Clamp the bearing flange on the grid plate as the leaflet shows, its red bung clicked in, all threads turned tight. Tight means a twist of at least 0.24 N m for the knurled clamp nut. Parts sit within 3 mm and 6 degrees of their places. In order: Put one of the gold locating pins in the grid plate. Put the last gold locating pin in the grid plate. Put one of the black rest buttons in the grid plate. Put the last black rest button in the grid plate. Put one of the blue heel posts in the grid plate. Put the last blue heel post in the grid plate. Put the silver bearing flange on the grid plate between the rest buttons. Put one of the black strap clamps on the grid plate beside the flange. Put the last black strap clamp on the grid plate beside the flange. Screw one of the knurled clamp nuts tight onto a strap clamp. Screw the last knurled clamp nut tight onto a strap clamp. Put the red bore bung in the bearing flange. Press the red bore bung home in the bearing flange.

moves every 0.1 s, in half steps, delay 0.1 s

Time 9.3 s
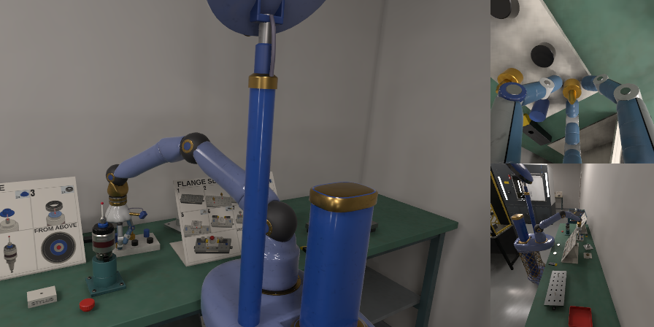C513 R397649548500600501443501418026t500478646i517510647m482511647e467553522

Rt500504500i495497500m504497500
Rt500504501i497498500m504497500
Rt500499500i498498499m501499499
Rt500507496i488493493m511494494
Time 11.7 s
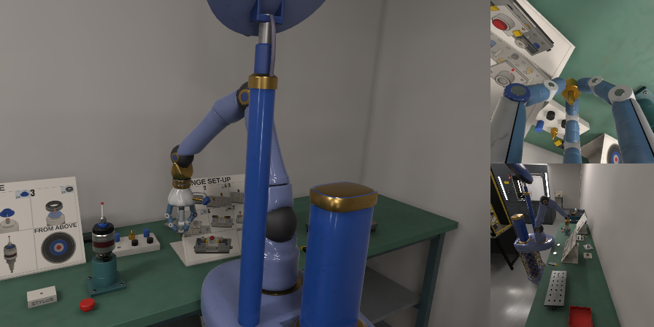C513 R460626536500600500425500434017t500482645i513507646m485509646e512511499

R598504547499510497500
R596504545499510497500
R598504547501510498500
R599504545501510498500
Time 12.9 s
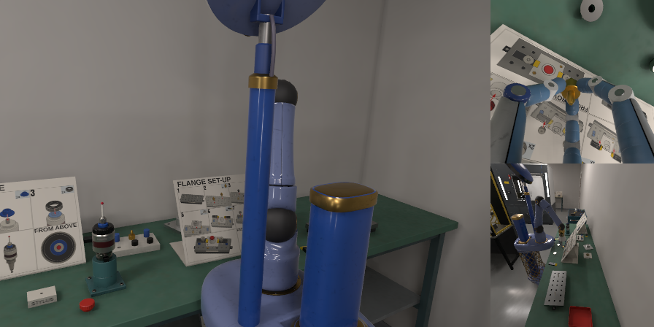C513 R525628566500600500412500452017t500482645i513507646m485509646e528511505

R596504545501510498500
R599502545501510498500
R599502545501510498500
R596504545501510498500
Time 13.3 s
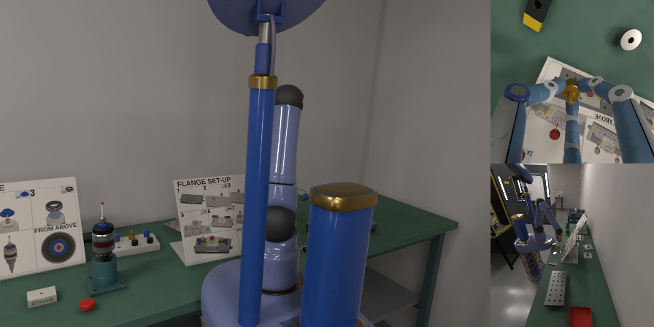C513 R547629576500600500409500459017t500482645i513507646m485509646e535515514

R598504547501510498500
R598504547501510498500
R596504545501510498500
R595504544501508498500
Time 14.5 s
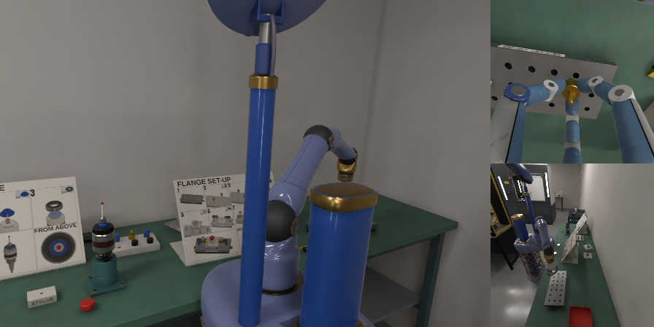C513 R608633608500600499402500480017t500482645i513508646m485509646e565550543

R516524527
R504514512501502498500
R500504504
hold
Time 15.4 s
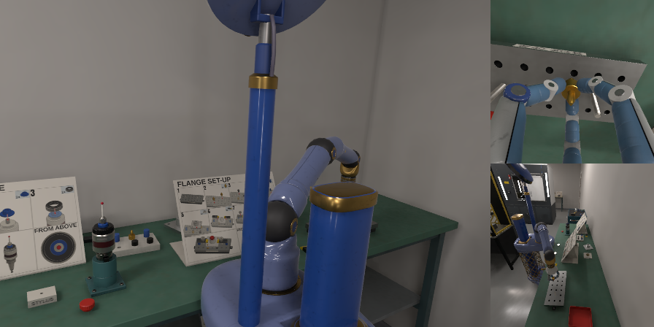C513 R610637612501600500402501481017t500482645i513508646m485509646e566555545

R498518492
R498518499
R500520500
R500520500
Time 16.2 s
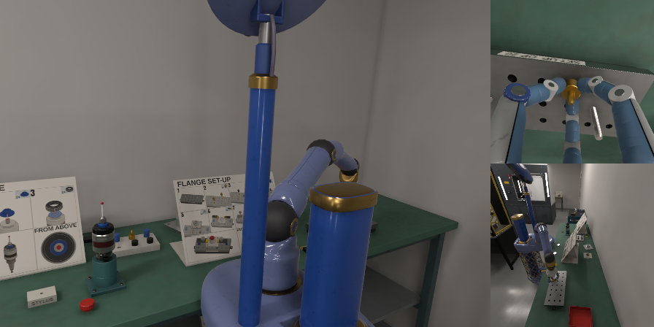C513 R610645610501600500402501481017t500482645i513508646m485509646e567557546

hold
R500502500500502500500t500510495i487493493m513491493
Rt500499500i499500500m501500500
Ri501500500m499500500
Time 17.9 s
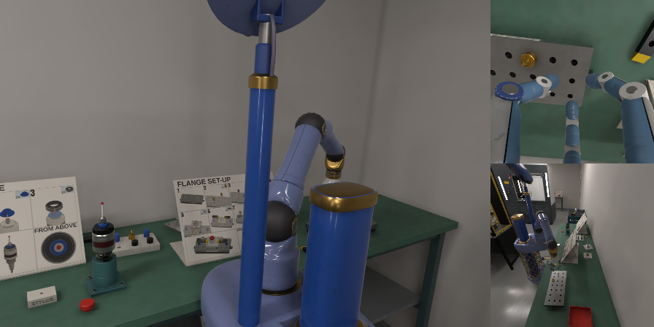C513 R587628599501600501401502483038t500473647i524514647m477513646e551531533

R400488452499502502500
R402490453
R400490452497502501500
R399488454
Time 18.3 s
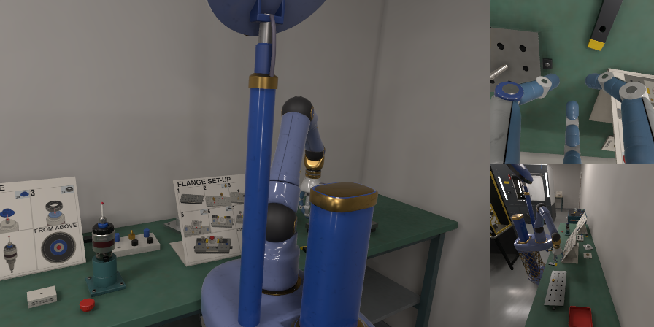C513 R565626589502600501401502485038t500473647i524514647m477513646e540520523

R399488454498502503500
R402490453
R402490453
R400488452497502501500
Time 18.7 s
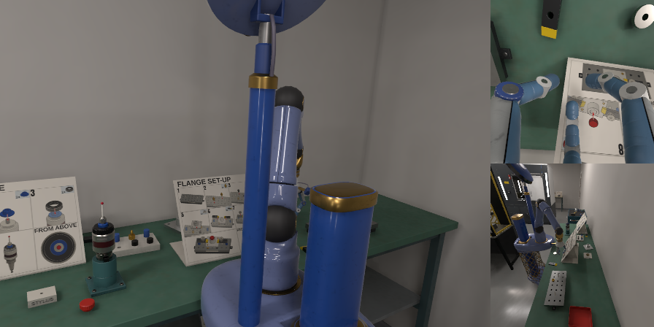C513 R543623578501600501401501486038t500473647i524514647m477513646e532514511

R400488452
R402488453
R401490455499502502500
R402490453
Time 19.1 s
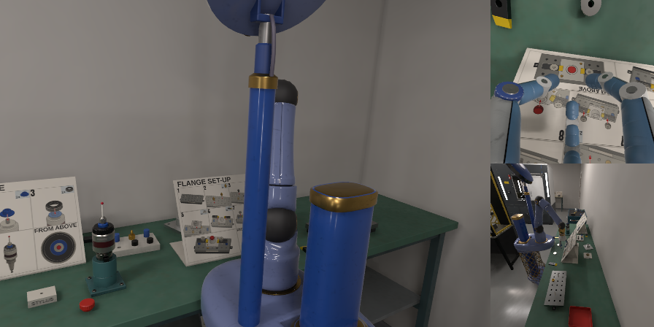C513 R521621568501600501401501487038t500473647i524514647m477513646e526510501

R400488452
R400488452499502502500
R401490455
R399490454
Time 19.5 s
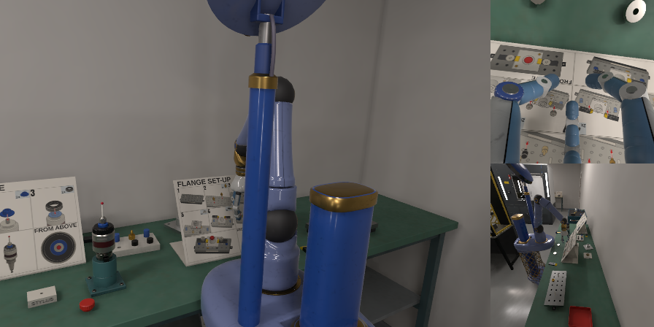C513 R500619557501600501401501489038t500473647i524514647m477513646e523509494

R400488452
R400488452498502503500
R399488454
R398488456499502502500
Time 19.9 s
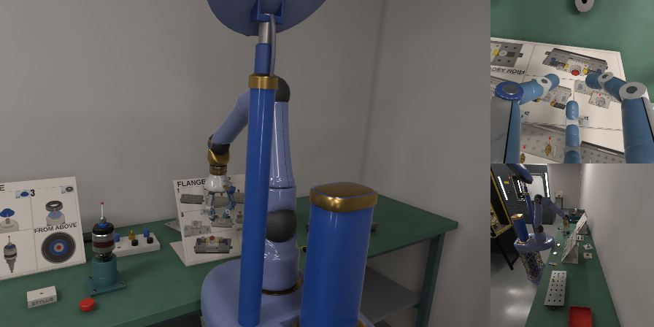C513 R478616547501600501401501490038t500473647i524514647m477513646e520509493

R398488456
R398488460
R397486465498502503500
R396488471
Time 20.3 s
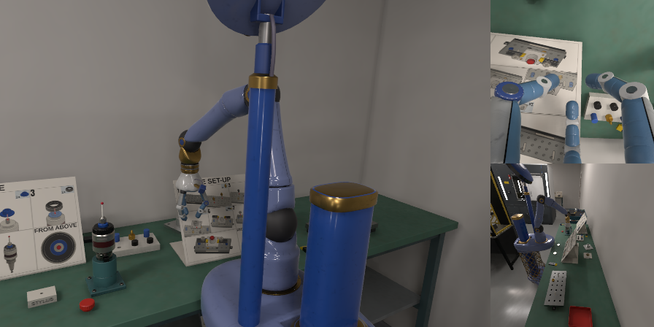C513 R455613538501600501400501491038t500473647i524514647m477513646e513510496

R400504487499502502500
R405522509
R411538534
R420546554501502503500
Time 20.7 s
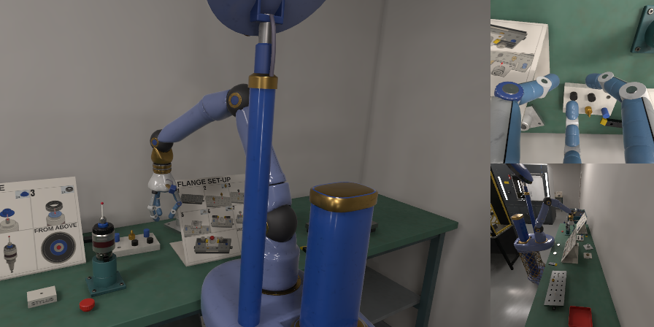C513 R434617539501600500400501492038t500473647i524514647m477513646e498518506

R424546566
R424542570501502503500
R424540573
R424540573
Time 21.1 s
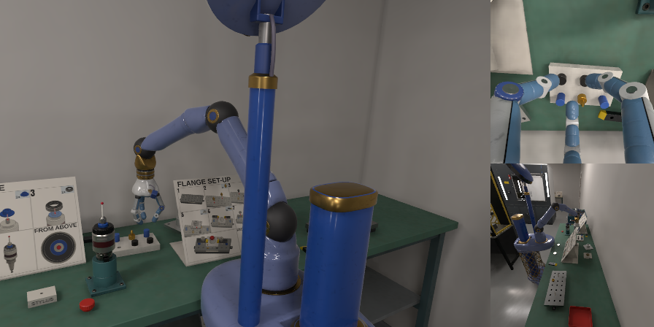C513 R417627553501600500400501494038t500473647i524514647m477513646e483533519

R426540570502502504500
R434538565
R454536547
R477534526
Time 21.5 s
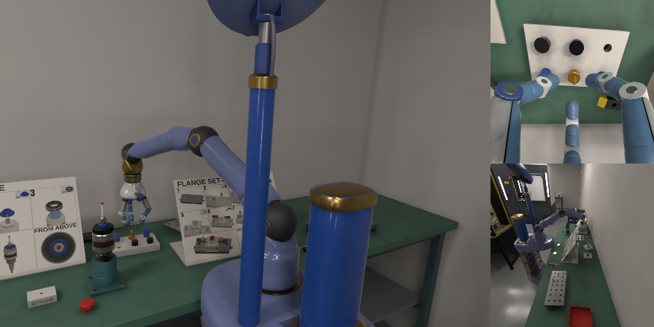C513 R403635566501600500400501495038t500473647i524514647m477513646e471552526

R493520512
hold
R501500503
hold
hold
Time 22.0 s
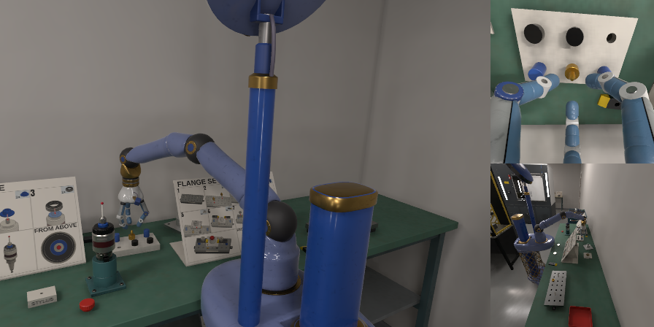C513 R402638567500600501400500494038t500473647i524514647m477513646e470554527

hold
R501516498498500499500
R503532495
R502538497
R501538498
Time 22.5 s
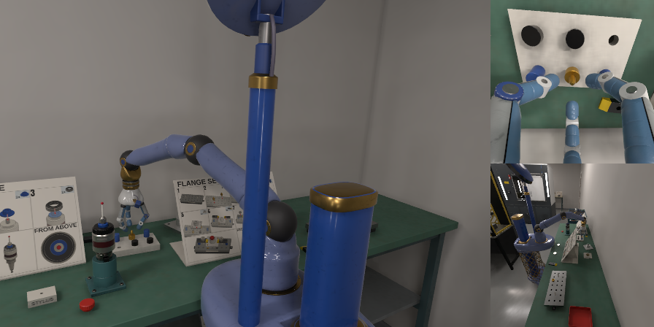C513 R402642566500600500400500494038t500473647i524514647m477513646e469556528

R500532500
R500524500
R500512500
hold
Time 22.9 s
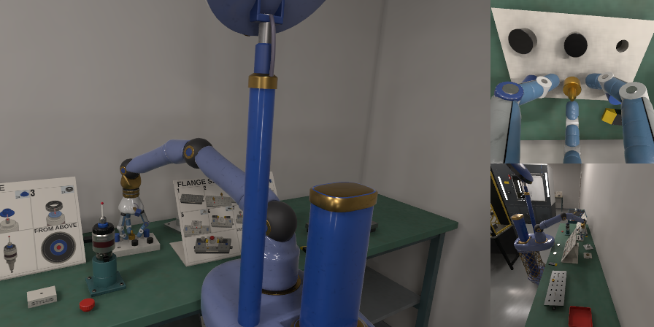C513 R402649566500600500400500494038t500473647i524514647m477513646e469559528

hold
hold
Rt500505500i496497500m504498500
hold
Rt500505500i496497500m504498500
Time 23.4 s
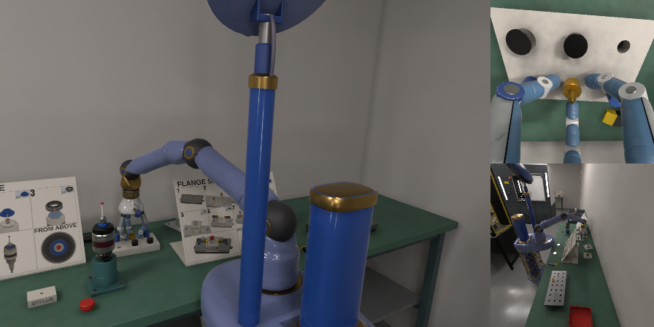C513 R402649566500600500400500494032t500477647i521512647m479512646e469559528

Rt500505500i495498500m504498500
Rt500505500i495498500m504498500
Rt500505500i495498500m504498500
Rt500506500i496497500m504497500
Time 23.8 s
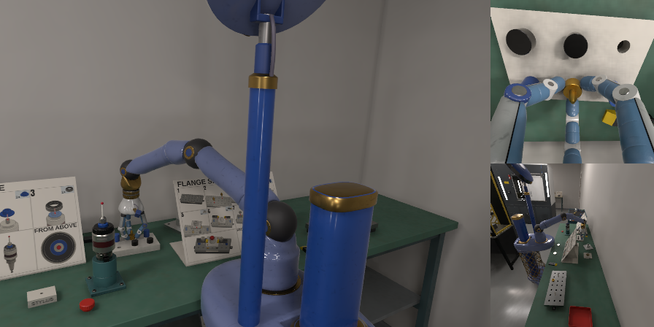C513 R402649566500600500400500494022t500482647i516510647m483510647e469559528

Rt500500499i500499500m502499500
Rt500508496i490493494m510494495
Rt500516491i480488487m519489488
Rt500517492i480488488m519489488
Rt500515492i481490489m517490489
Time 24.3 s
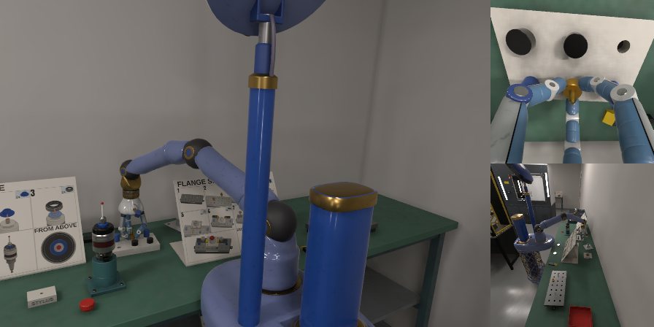C513 R402649566500600500400500494018t500484646i515508646m485509646e469559528

R502488501
R502470501t500515493m517489490
R506458494500502500500
R514458485500504500500
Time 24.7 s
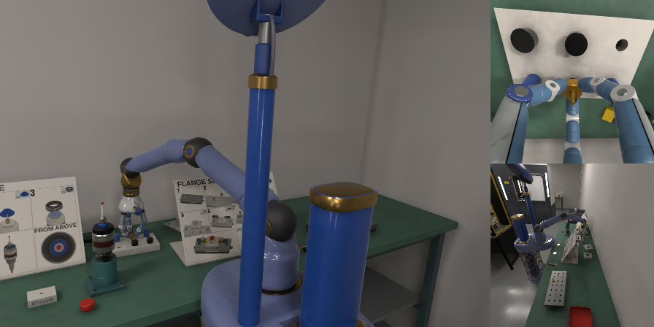C513 R402645566500600500400500495018t500484646i515509646m485509646e470555527

R532456471500506500500t500516491i479488487m520488487
R553452453500508500500t500518490i477486485m522486485
R566450439498510499500t500520489i475485483m525485483
R569448434498510499500
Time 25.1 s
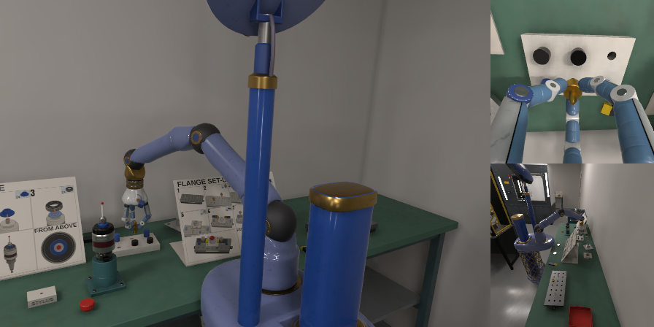C513 R411635558500600501400500500017t500484646i514509646m485509646e479538521

R569448434498510499500
R570448435499510497500
R572450436499510497500
R574450437497512498500
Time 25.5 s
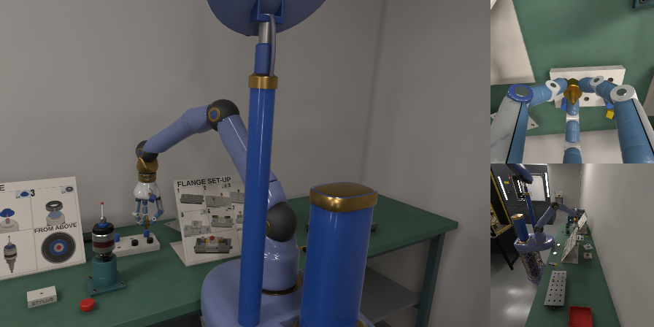C513 R426624544499600501400499508017t500484646i514509646m485509646e493521509

R583454450497512498500
R593462468499512497500
R598472490499512497500
R601484511497512498500
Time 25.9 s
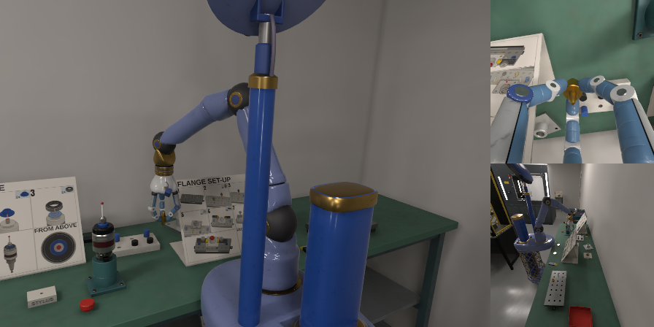C513 R445615535499600501401499517017t500484646i514509646m485509646e509511497

R603494531497512498500
R602498540499510497500
R600500543501510498500
R599502545501510498500
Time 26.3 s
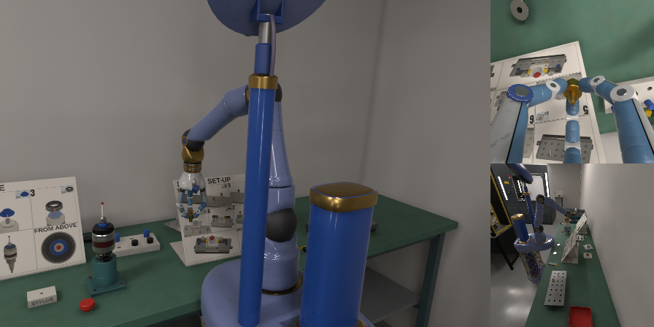C513 R468613541500600500403499525017t500484646i514509646m485509646e519509491

R599502545499510497500
R599502545499510497500
R601502546499512497500
R601502546501512498500
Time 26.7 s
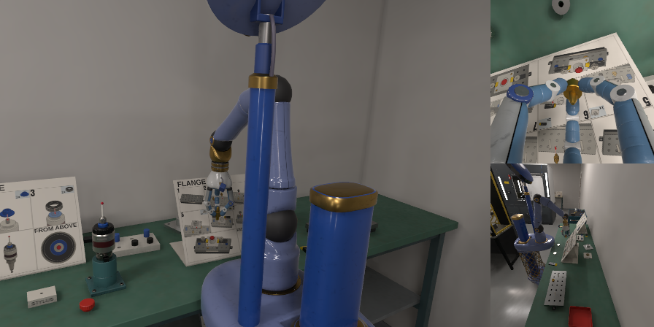C513 R490614551500600500406500533017t500484646i514509646m485509646e523508490

R599502545501510498500
R599502545501510498500
R597504548501510498500
R594504553501510498500
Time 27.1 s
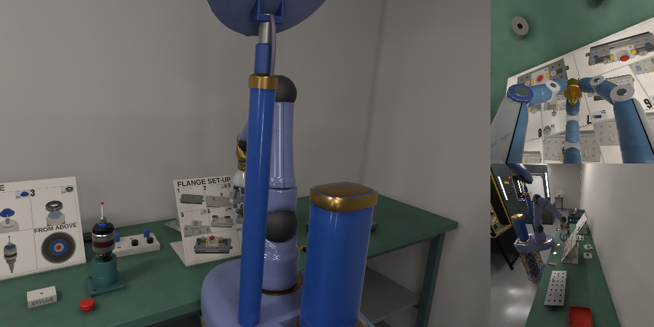C513 R511615561500600500409500540017t500484646i514509646m485509646e525508494

R588506555501510498500
R579506556501510498500
R571506556501510498500
R568508558501508498500
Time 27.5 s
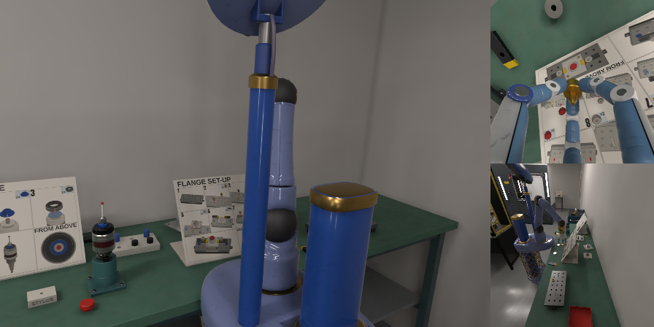C513 R530616572500600500412500547017t500484646i514509646m485509646e527511504

R564510561501508498500
R564510561501508498500
R564508561501508498500
R564508563501508498500
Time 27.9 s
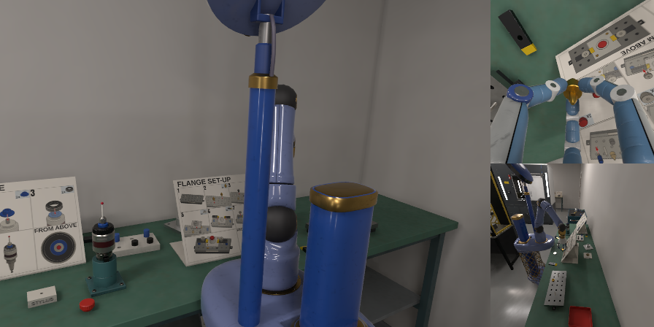C513 R544618585500600499415500553017t500484646i514509646m485509646e530517518

R563510562503510499500
R562510559503510499500
R562510559502508501500
R564510561502508501500
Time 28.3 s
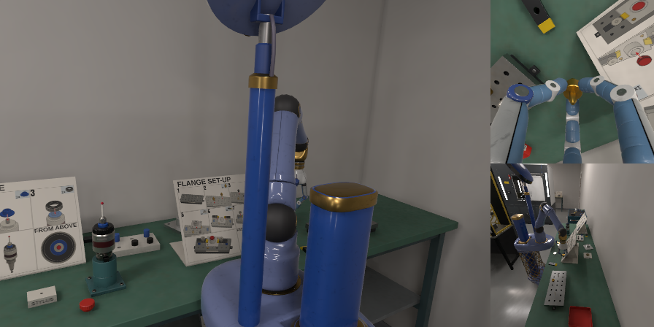C513 R558620599500600499419500559017t500484646i514509646m485509646e535525531

R564510561501508498500
R564508561501508498500
R563508562503508499500
R562510559503508499500
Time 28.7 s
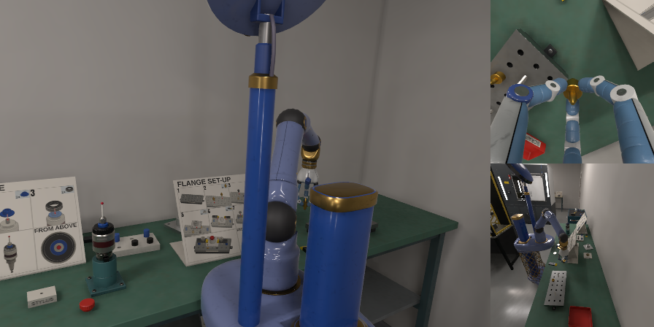C513 R572622612500600499423501563017t500484646i514509646m485509646e543538542

R555510553503508499500i475486483m524484483
R542506542503506499500
R526502526501504498500
hold
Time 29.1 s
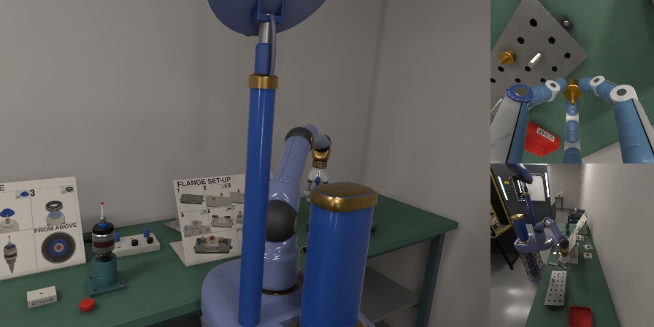C513 R583624623500600499426500567017t500484646i514509646m485509646e550551550

R502500501
hold
hold
R500498500502500501500 B500498500
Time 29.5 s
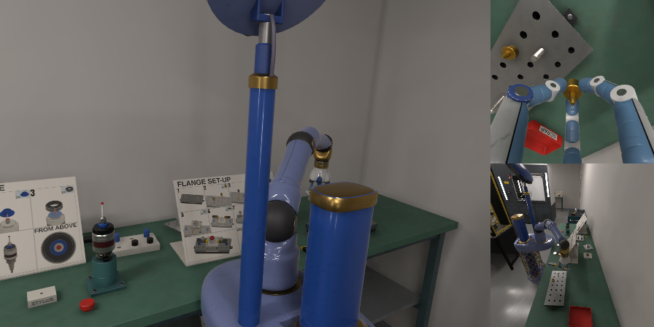C513 R584624623501600500426501567017t500484646i514509646m485509646e550552550

B499491500
B496482501
R503502502 B494474501
B494467501
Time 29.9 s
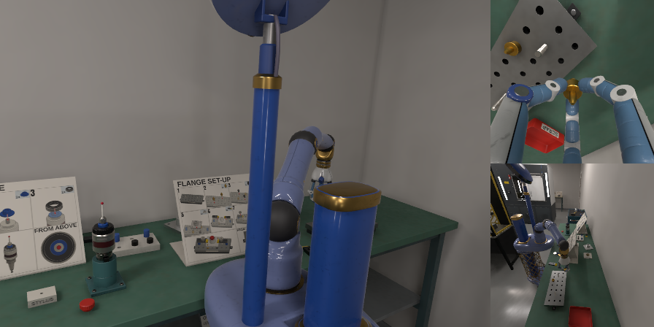C513 R589624626500600500426500567017t500484646i514509646m485509646e557551552

B493462501
B492460501
B493461501
B493464501
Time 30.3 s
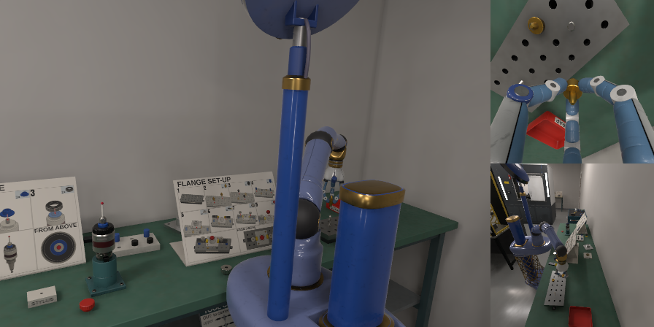C513 R604624632500600500426500567017t500484646i514509646m485509646e573551559

B494469500
B496477500
B497486500
hold
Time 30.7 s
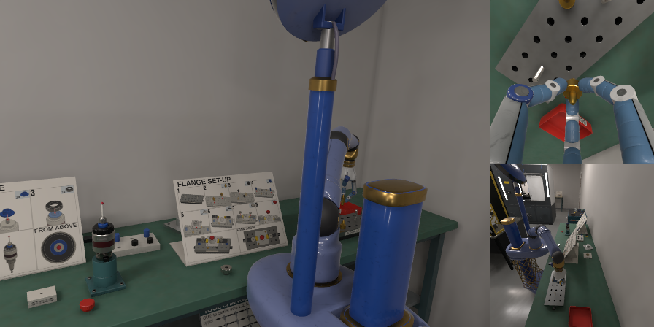C513 R615624637500600500426500567017t500484646i514509646m485509646e583551563

hold
hold
hold
hold
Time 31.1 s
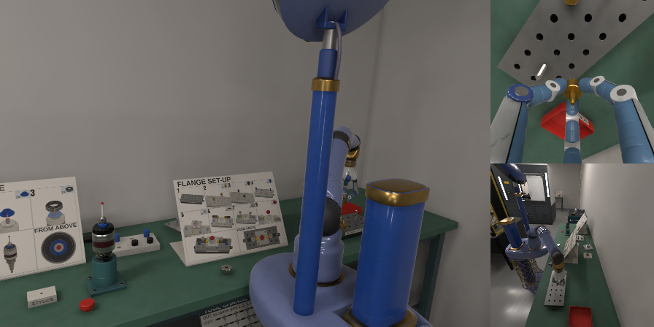C513 R616624637500600500426500567017t500484646i514509646m485509646e583551563

hold
hold
R501526503
R501550506
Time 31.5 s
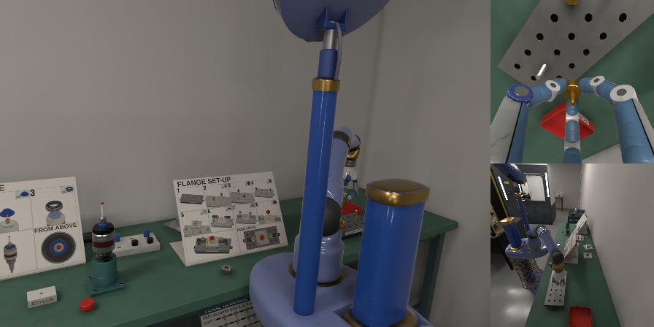C513 R616625637500600500426500567017t500484646i514509646m485509646e583552564

R500556507
R500548504
R498528499
R498508499500500500500i476485484m525485483
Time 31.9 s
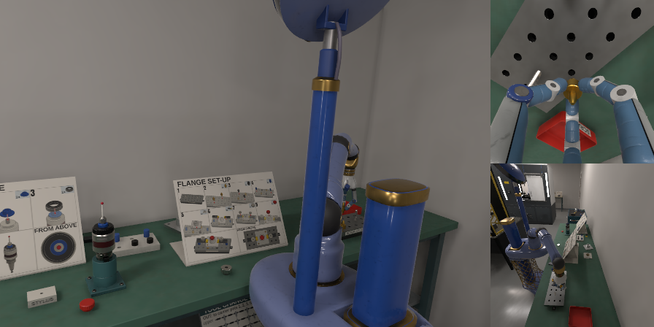C513 R616636638500600500426500567017t500484646i514509646m485509646e583556566

R500498500
hold
hold
hold
R501508498
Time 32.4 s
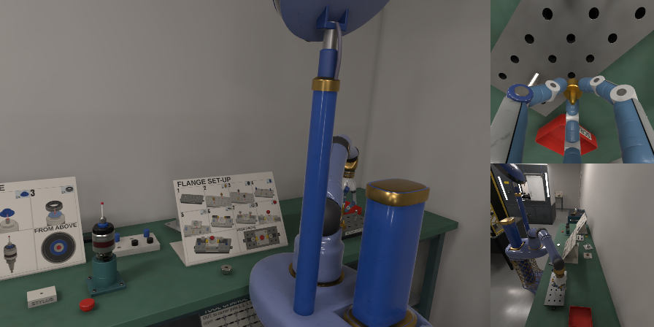C513 R616637638500600500426500567017t500484646i514509646m485509646e584556566

R504520498
R503524499
R500524500
R500524500
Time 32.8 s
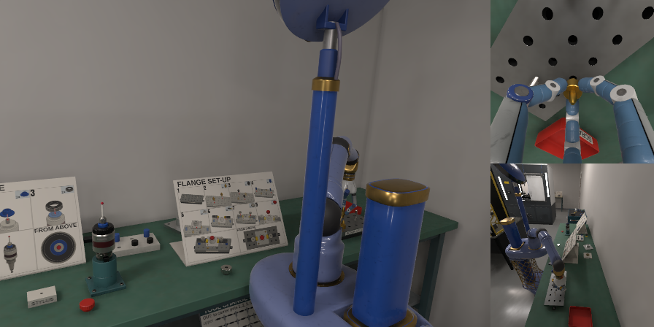C513 R616641638500600500426500567017t500484646i514509646m485509646e584558566

R500522500
R500512500
hold
hold
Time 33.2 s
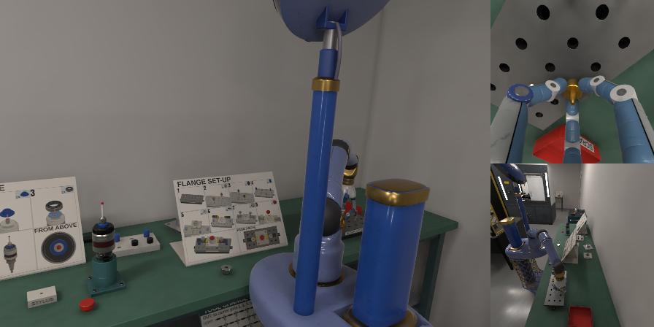C513 R616645638500600500426500567017t500484646i514509646m485509646e584559567

R500500500t500510495i487492493m513492492
R500500500500498500500t500499500i499500500m501500500
Ri501500500m499500500
Rt500499500i501501500m499501500
R500500500t500499500i501501500m499501500
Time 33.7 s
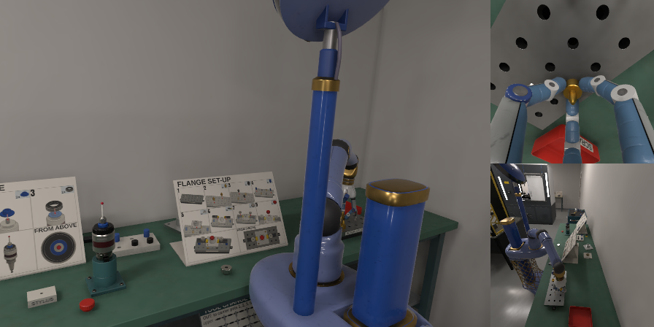C513 R616645638500600500425500566022t500482646i516510647m483510646e584559567

R500496500t500498500i502501500m498501500
R500480500t500491500i507504500m493504500
R498462499i506503500m494503500
R494456494i505502500m496502500
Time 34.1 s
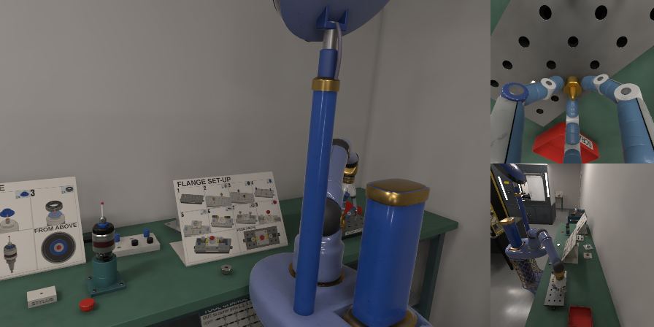C513 R616640638500600500425500566034t500475646i521513647m478513646e584557566

R483462489500502500500
R458466476
R436472460
R419472449
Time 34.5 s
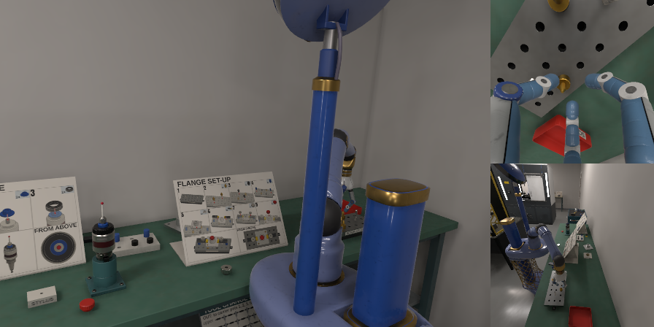C513 R608633633500600501426500567038t500473646i523513647m477514646e578545561

R414470446499500502500
R411470447
R411470447
R409470446
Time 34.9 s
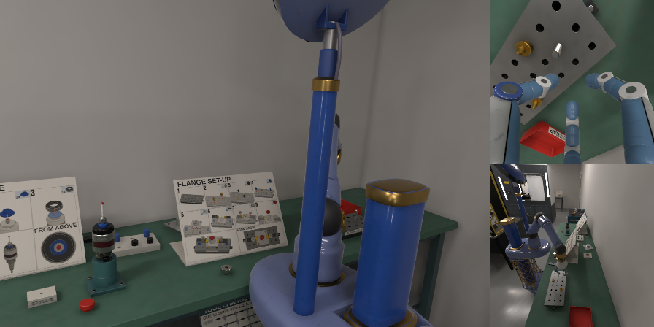C513 R588627621500600501426499567038t500473646i523513647m477514646e567530549

R412470445
R412470445
R411470447
R409470446498500503500
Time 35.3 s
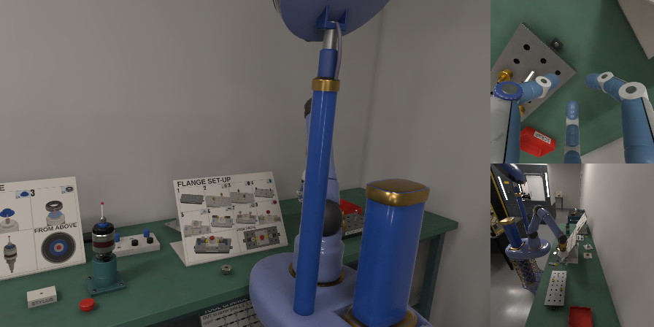C513 R569620609500600501426499567038t500473646i523513647m477514646e559520536

R412470445
R412470445
R411470447
R411474447
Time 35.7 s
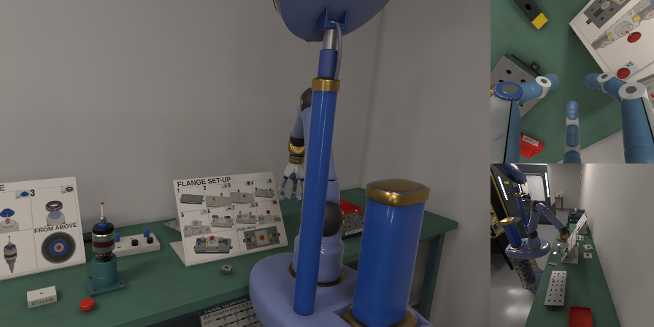C513 R549613597499600501426498567038t500473646i523513647m477514646e555513523

R410478444499500502500
R408482443
R408486443
R409494441
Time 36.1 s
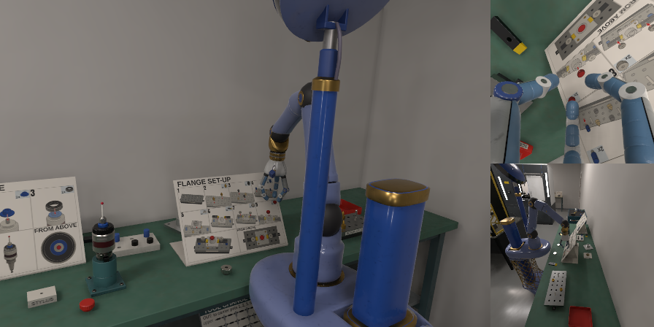C513 R529609584499600502426498567038t500473646i523513647m477514646e553510514

R409498441
R411500439
R411500439
R409502441498500503500
